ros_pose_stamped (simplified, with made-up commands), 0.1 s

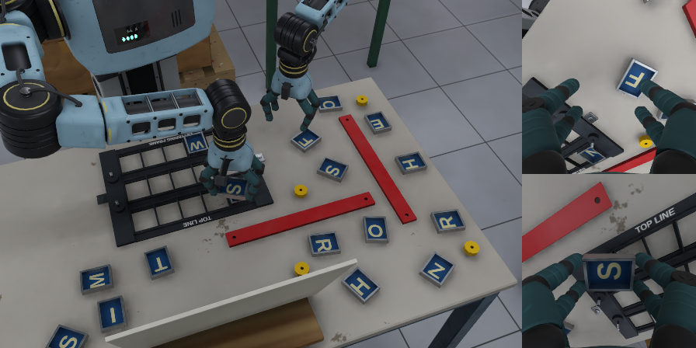R 419 16 73, 1 0 -100, -65 -76 -1, 55, tips 19 -35 131, 19 36 131, -19 36 131, -19 -35 131. L 308 222 71, -1 -2 -100, 80 60 -1, 65, tips 19 41 131, 19 -41 131, -19 -41 131, -19 41 131. Base. Camera 993 -259 900, -54 32 -78, 51 86 0
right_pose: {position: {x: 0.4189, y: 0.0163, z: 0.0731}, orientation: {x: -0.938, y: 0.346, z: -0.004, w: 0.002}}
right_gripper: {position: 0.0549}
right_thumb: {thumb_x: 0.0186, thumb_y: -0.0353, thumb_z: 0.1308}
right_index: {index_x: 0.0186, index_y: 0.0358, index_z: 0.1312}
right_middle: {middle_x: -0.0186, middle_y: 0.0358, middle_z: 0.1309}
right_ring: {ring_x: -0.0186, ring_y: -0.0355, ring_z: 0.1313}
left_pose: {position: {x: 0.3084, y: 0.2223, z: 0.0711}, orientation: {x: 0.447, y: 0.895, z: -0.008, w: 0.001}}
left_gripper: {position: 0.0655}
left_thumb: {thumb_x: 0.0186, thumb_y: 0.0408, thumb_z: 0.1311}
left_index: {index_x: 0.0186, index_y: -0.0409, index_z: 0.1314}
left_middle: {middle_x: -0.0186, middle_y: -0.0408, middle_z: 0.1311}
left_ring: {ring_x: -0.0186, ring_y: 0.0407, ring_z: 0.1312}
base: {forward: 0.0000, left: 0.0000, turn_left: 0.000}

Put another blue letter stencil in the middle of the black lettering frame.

right_pose: {position: {x: 0.3591, y: 0.0391, z: 0.0697}, orientation: {x: -0.792, y: 0.610, z: 0.000, w: 0.001}}
right_gripper: {position: 0.0401}
right_thumb: {thumb_x: 0.0186, thumb_y: -0.0336, thumb_z: 0.1306}
right_index: {index_x: 0.0186, index_y: 0.0324, index_z: 0.1310}
right_middle: {middle_x: -0.0186, middle_y: 0.0331, middle_z: 0.1309}
right_ring: {ring_x: -0.0186, ring_y: -0.0326, ring_z: 0.1312}
left_pose: {position: {x: 0.2948, y: 0.3033, z: 0.0675}, orientation: {x: 0.305, y: 0.952, z: 0.000, w: -0.002}}
left_gripper: {position: 0.0657}
left_thumb: {thumb_x: 0.0186, thumb_y: 0.0410, thumb_z: 0.1311}
left_index: {index_x: 0.0186, index_y: -0.0413, index_z: 0.1314}
left_middle: {middle_x: -0.0186, middle_y: -0.0414, middle_z: 0.1311}
left_ring: {ring_x: -0.0186, ring_y: 0.0410, ring_z: 0.1312}
base: {forward: 0.0000, left: 0.0001, turn_left: 0.000}
